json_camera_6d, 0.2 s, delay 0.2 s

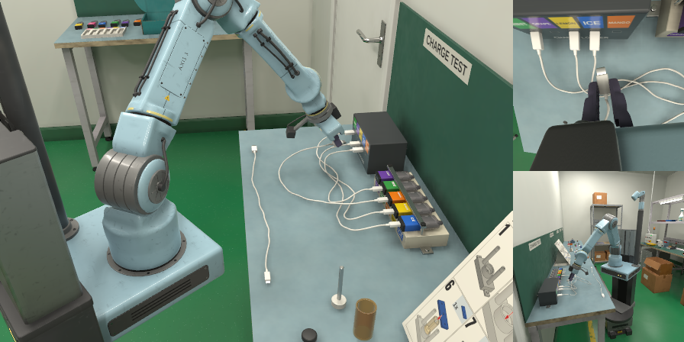R 211 -87 1296, 49 65 58, 28 51 -81, 15. Base. Camera 1525, -3 -84 -54
{"arm": {"position": [0.211, -0.087, 1.296], "rotation": [0.825, -0.562, -0.067, 0.282, 0.511, -0.812], "gripper": 0.015}, "base": [0.000, 0.000, 0.000]}

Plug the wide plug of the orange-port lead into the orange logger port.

{"arm": {"position": [0.252, -0.052, 1.306], "rotation": [0.856, -0.470, -0.216, 0.083, 0.537, -0.840], "gripper": 0.000}, "base": [0.000, 0.000, 0.000]}
